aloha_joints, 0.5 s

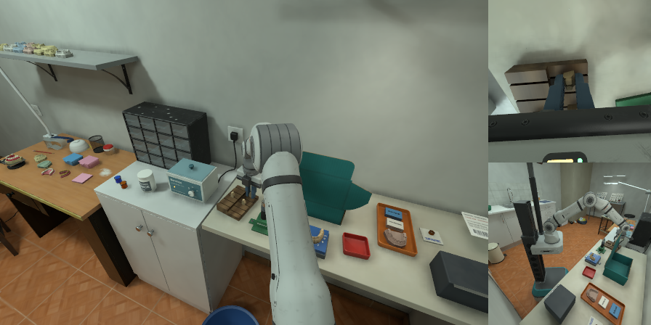R joints 12 49 78 0 53 -140, 693 -132 33, 1 0 -100, -79 -61 -1, 15. Torso joints 493. Base. Camera 8 122 692, 79 -26 -56, -31 -95 0
[0.208, 0.852, 1.362, 0.006, 0.918, -2.439, 0.13, 0.493, 0.000, 0.000, 0.000]

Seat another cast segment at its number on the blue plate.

[0.208, 0.748, 1.340, 0.004, 1.040, -2.350, 0.09, 0.493, 0.000, 0.000, 0.000]
